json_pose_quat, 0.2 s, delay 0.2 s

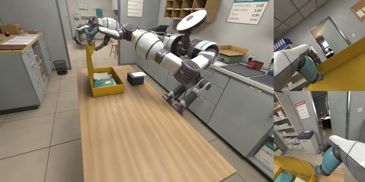R 1020 -306 285, 0 71 -71, 100 0 1, 49, tips 21 23 153, 30 93 154, 6 93 154. L 979 71 334, 69 0 -73, -73 0 -69, 29, tips 22 -31 153, 30 -81 155, 6 -81 155. Base. Camera 1072 952 525, -37 -77 -52, -92 39 7
{"right": {"position": [1.020, -0.306, 0.285], "rotation": [0.268, -0.651, -0.656, -0.273], "gripper": 0.049, "thumb": [0.021, 0.023, 0.153], "index": [0.030, 0.093, 0.154], "middle": [0.006, 0.093, 0.154]}, "left": {"position": [0.979, 0.071, 0.334], "rotation": [0.262, -0.659, 0.656, -0.260], "gripper": 0.029, "thumb": [0.022, -0.031, 0.153], "index": [0.030, -0.081, 0.155], "middle": [0.006, -0.081, 0.155]}, "base": [0.000, 0.000, 0.000]}

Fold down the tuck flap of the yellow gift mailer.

{"right": {"thumb": [0.021, 0.023, 0.154]}, "left": {"position": [0.980, 0.073, 0.334], "rotation": [0.243, -0.666, 0.663, -0.241], "gripper": 0.015, "thumb": [0.022, -0.040, 0.153], "index": [0.030, -0.074, 0.155], "middle": [0.006, -0.074, 0.155]}}
